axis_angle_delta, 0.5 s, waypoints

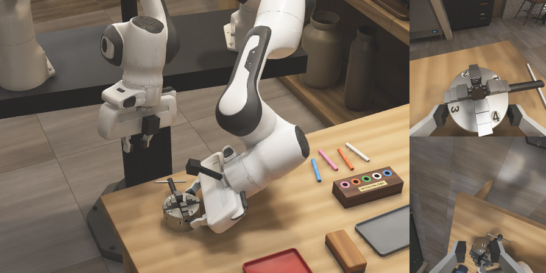R 623 -120 118, 20 -19 -96, -45 86 -26, 32. L 772 -26 37, -12 -81 -57, -99 14 0, 80. Camera 1836 -287 1068, -77 21 -61, 26 97 0

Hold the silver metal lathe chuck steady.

right position: 0.0 0.0 0.0
left position: -0.2 -1.0 -0.8; gripper: 4.0
